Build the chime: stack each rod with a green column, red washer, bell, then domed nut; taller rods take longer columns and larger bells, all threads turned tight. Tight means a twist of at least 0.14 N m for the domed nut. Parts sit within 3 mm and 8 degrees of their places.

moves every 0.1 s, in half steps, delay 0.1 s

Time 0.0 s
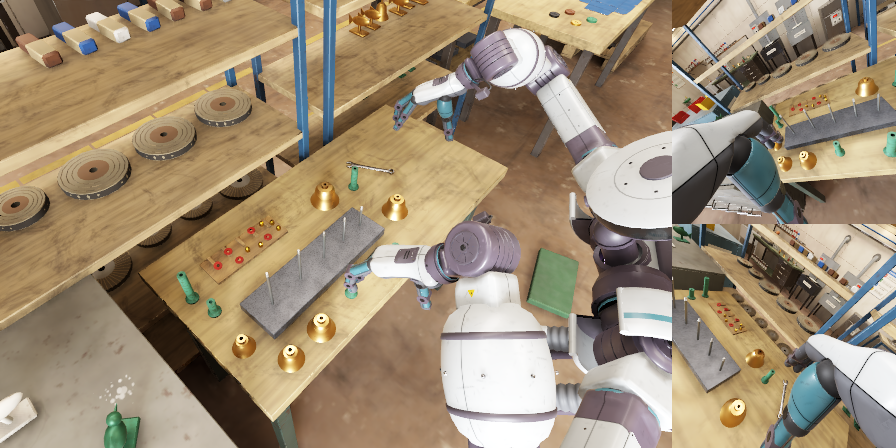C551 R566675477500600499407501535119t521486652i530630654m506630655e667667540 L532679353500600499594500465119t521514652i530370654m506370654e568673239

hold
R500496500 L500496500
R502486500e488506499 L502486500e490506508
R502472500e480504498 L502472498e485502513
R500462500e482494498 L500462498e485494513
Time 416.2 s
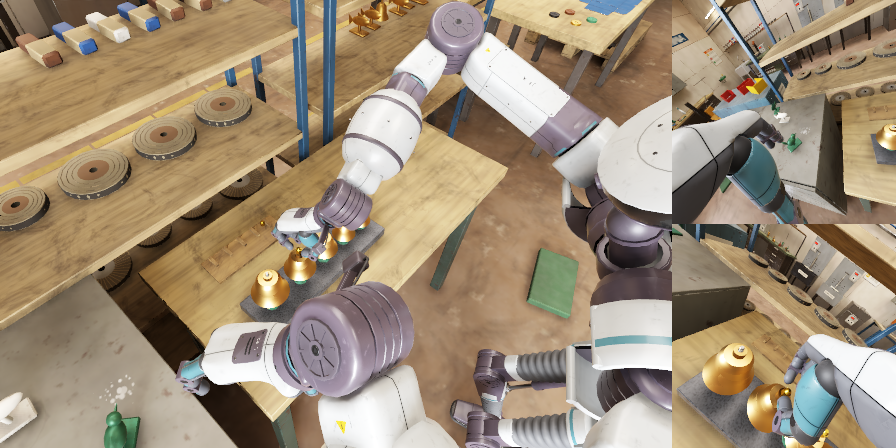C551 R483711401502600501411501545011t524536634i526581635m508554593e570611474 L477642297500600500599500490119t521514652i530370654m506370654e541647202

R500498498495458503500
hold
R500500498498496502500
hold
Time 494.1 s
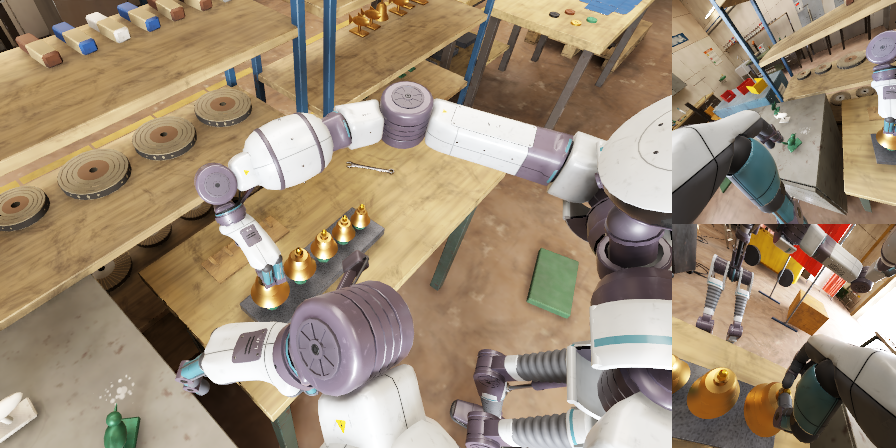C551 R465707381500600499561499420002t524541634i527571636m508554593e544642445 L477642297500600500599500490119t521514652i530370654m506370654e541647202

Rt501506497i502493496m500500499
Rt502514493i503486491m500499496
Rt503520489i504479487
Rm500500496
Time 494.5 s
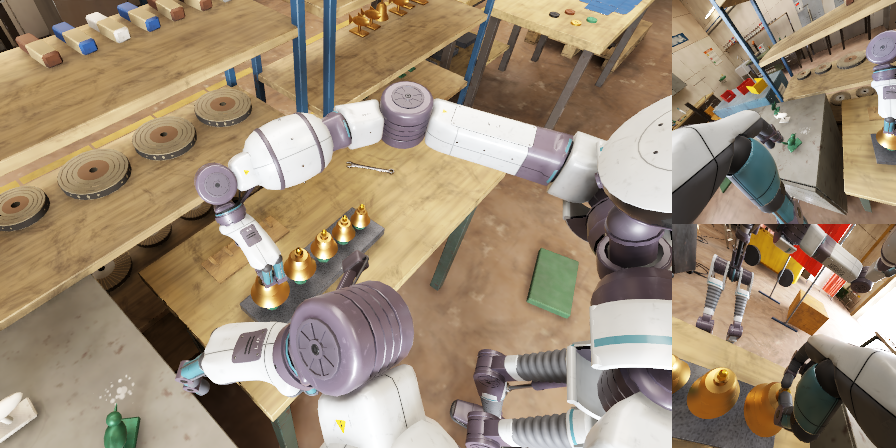C551 R465707381500600499561499420000t525543633i530570636m508554590e544642445 L477642297500600500599500490119t521514652i530370654m506370654e541647202

Rm500500496
Ri503479487m500500496
Rt504521488i504478486m500500496
Rt505521488m500500496
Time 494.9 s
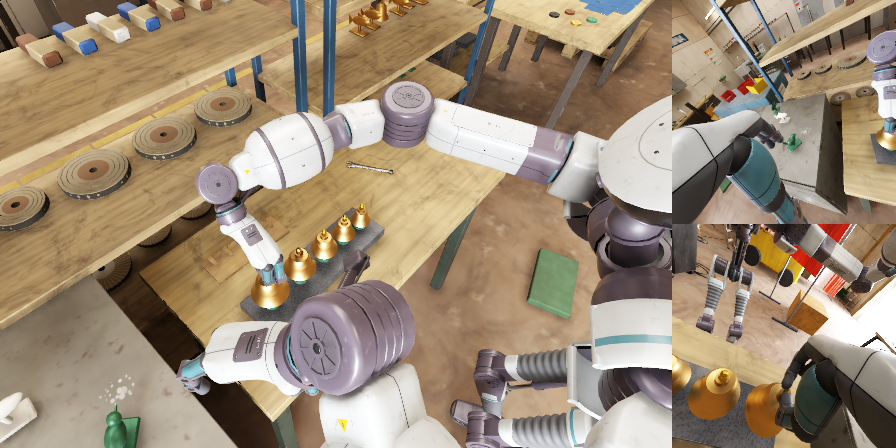C551 R466707381500600499561499421000t523543634i528570636m508554585e544642445 L478642297500600500599500490119t521514652i530370654m506370654e541647202

Rm500500496
hold
Rm500501497
hold
R497502497500504500500
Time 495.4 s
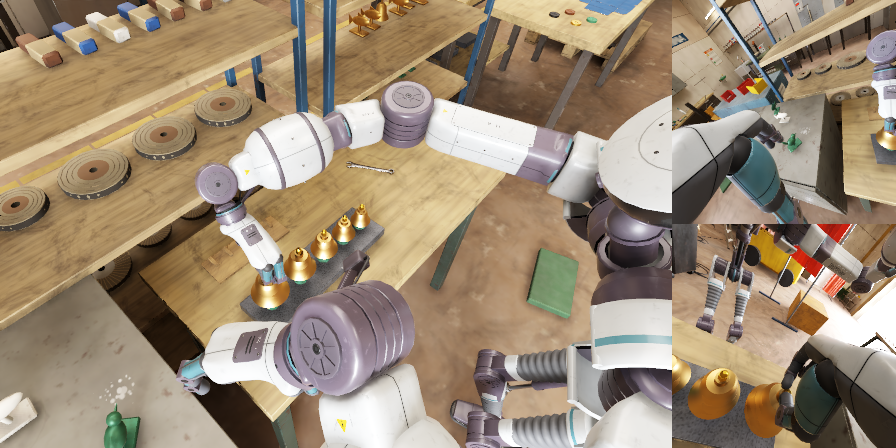C551 R466707381500600499561499421000t523543634i528570637m508554581e544642445 L478642297500600500599500490119t521514652i530370654m506370654e541647202

R497502497500522500500
R497500497500538500500
R497500497500532502500
hold
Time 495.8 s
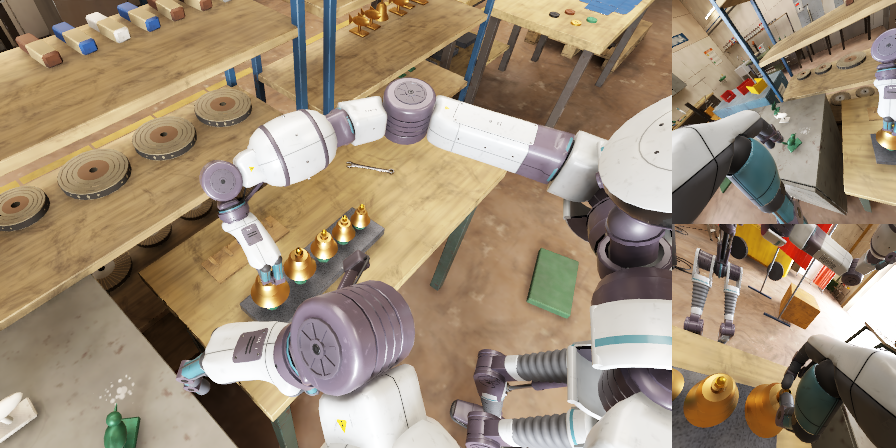C551 R466707381500600500549500413000t522543634i528570637m508555579e546641449 L478642297500600500599500490119t521514652i530370654m506370654e541647202

hold
hold
hold
hold
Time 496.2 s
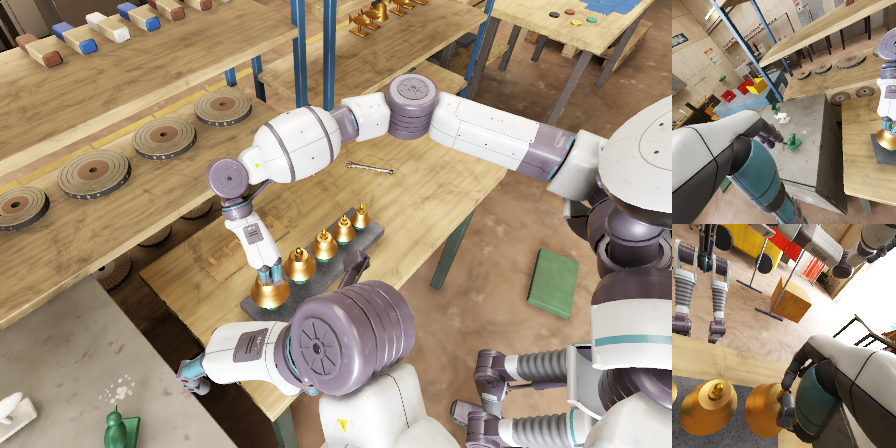C551 R466707381500600500544500410000t521543634i528570637m508555579e548641452 L478642297500600500599500490119t521514652i530370654m506370654e541647202

R495500497500524500500
R495500497500542500500
R495500497498534500500t508522488m500501499
hold
